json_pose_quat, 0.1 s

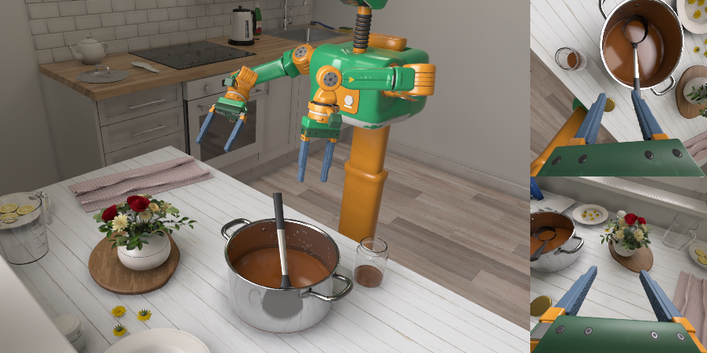R 481 -156 244, 75 22 -62, 30 -95 3, 80. L 449 164 256, 17 4 -98, 85 -51 13, 47. Camera 1197 712 742, -64 -60 -47, -70 72 3
{"right": {"position": [0.481, -0.156, 0.244], "rotation": [0.054, -0.889, -0.144, -0.431], "gripper": 0.080}, "left": {"position": [0.449, 0.164, 0.256], "rotation": [0.024, 0.864, 0.495, 0.087], "gripper": 0.047}}

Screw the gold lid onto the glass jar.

{"right": {"position": [0.473, -0.113, 0.260], "rotation": [0.096, -0.868, -0.199, -0.444]}, "left": {"position": [0.411, 0.135, 0.273], "rotation": [0.058, 0.809, 0.585, 0.016], "gripper": 0.080}}
